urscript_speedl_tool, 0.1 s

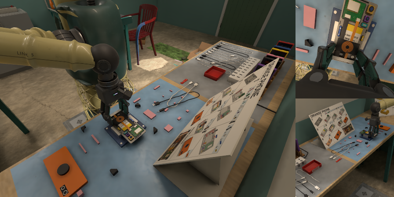R -130 431 392, 0 100 -1, -71 -1 -70, 64. Base. Camera 480, -1 67 74, 100 1 0

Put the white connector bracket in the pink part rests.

speedl(in_tool([0.000, 0.000, -0.010, 0.00, 0.00, 0.00]), a=5)
rq_move(131)
set_base([0.000, 0.000, 0.00])
